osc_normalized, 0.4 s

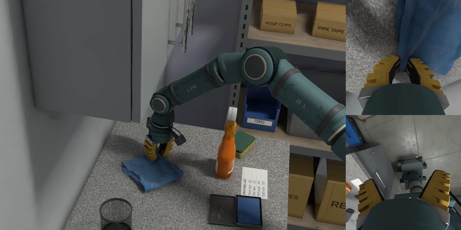R 458 75 248, 0 0 -100, 0 -100 0, 87. L 272 762 14, -7 6 -100, -78 61 9, 15. Camera -905 384 1058, 78 22 -59, 31 -95 5

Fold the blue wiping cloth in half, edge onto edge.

[0.000, 0.000, 0.000, 0.000, 0.000, 0.000, -1.00, -0.032, 0.022, -0.002, 0.000, 0.000, 0.000, 0.74]
